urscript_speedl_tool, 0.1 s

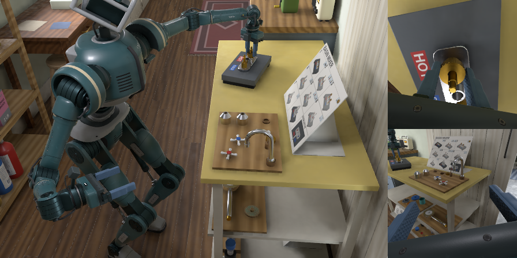R -242 769 797, 84 7 54, 54 -23 -81, 110. L 252 858 1771, 0 100 0, 66 0 -75, 36. Base. Camera 952, -3 60 80, 100 5 0

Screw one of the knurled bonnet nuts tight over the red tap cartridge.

speedl(in_tool([0.000, 0.000, 0.000, 0.00, 0.00, 0.00]), a=5) # right
rq_move(0) # right
speedl(in_tool([0.000, 0.000, 0.000, 0.00, 0.00, 1.96]), a=5) # left
rq_move(197) # left
set_base([0.000, 0.000, 0.00])
